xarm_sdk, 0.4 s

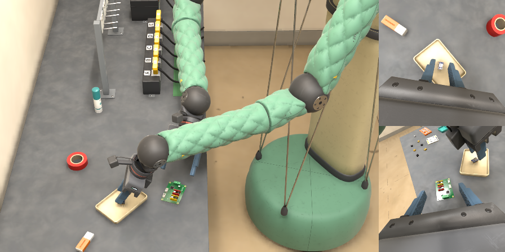R 750 149 66, 65 50 -58, 61 -80 -1, 80. L 928 123 46, 39 -30 -87, -62 -79 -1, 32. Camera 1405 1206 1434, -40 -60 -69, -83 56 -1
right.set_servo_cartesian([749.8, 149.3, 65.5, -179.4, -54.9, 36.8])
right.set_gripper_position(617)
left.set_servo_cartesian([928.5, 122.8, 46.2, -179.6, -29.8, -38.3])
left.set_gripper_position(250)

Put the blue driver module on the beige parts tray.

right.set_servo_cartesian([749.9, 149.4, 65.5, -179.5, -54.9, 36.8])
left.set_servo_cartesian([912.9, 134.6, 97.7, -179.7, -29.7, -38.3])
left.set_gripper_position(343)
